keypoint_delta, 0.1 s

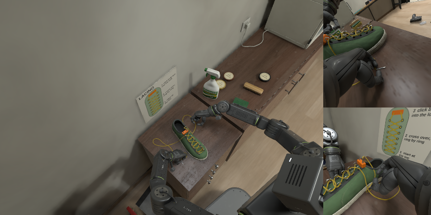R 84 1187 556, -40 77 -49, -89 -21 40, 5, tips 14 27 91, 15 52 92, 5 37 62, -9 34 55, -18 33 50. L -12 1298 366, 13 98 -16, -77 1 -63, 6, tips 15 -26 90, 15 -52 92, 5 -37 62, -9 -34 55, -18 -33 50. Base. Camera 1295, -9 86 50, 99 10 0

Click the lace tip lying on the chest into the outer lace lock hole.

R500500500496499502504501499t500500500i500500500m500500500r500500500l501500499 L500501500504500503495500496t500495500i500505500m500500500r500500500l500500500 B500500500
